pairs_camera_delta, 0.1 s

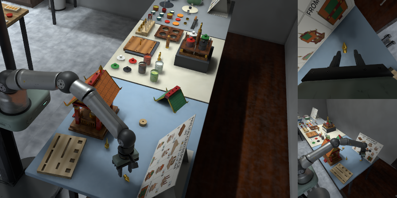R -110 336 1434, -8 77 63, -83 30 -46, 41. Base. Camera 2149, 10 -74 -66

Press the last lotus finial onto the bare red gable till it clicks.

position x=+8 y=+15 z=+16 rotation rx=+2.4 ry=+0.3 rz=+1.5
